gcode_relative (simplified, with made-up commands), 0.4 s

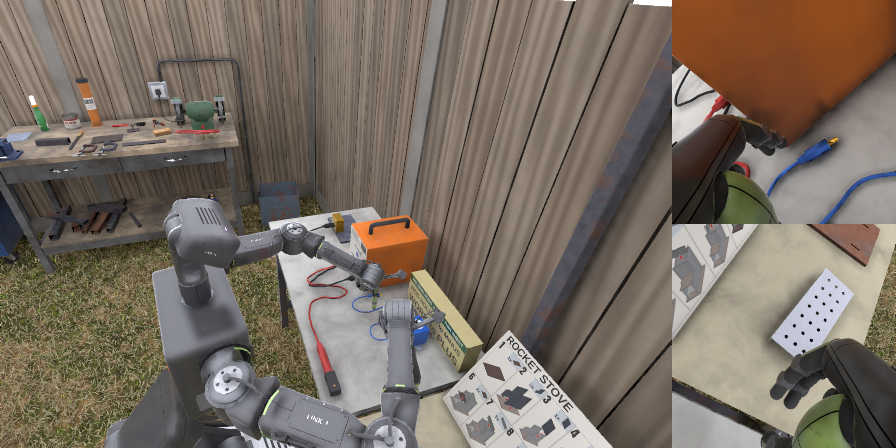R 451 -263 191, 17 36 -92, -21 -90 -38, 27, tips 14 25 124, 24 68 126, 6 67 125, -10 40 66, -22 39 59. L 606 117 70, 8 -3 -100, -36 -93 0, 96, tips 15 9 124, 24 -102 126, 6 -104 126, -10 -40 66, -22 -39 59. Base. Camera 15 -667 1047, 40 73 -56, 89 -46 3

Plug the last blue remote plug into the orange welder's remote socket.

T1 G91 G1 X0.0 Y0.0 Z0.0 A0.0 B0.0 C0.0 S27.1
T2 G91 G1 X20.1 Y11.5 Z-13.9 A-0.2 B-0.4 C-0.5 S68.2
T2 M100 (thumb) 0.2 -1.3 0.1
T2 M100 (index) -0.1 0.3 -0.9
T2 M100 (middle) -0.1 2.6 0.0
